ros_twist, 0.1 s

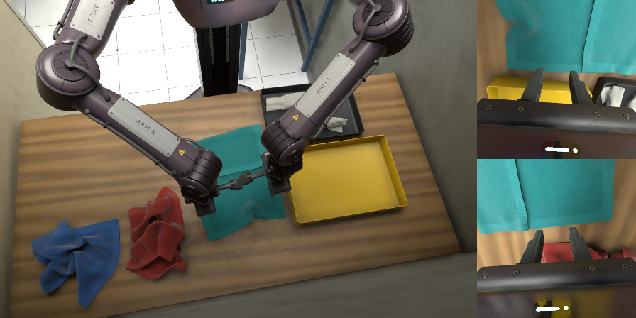R 516 -180 112, -10 0 -100, 100 2 -9, 38. L 509 17 113, -9 0 -100, -100 2 9, 38. Base. Camera 723 -164 1012, -31 11 -94, 25 97 3

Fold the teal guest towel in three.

right_twist: {linear: {x: 0.163, y: 0.035, z: 0.070}, angular: {x: 0.01, y: -0.26, z: 0.13}}
right_gripper: {position: 0.038}
left_twist: {linear: {x: 0.148, y: 0.017, z: 0.073}, angular: {x: 0.01, y: -0.27, z: -0.07}}
left_gripper: {position: 0.038}
cmd_vel: {linear: {x: 0.000, y: 0.000}, angular: {z: 0.00}}
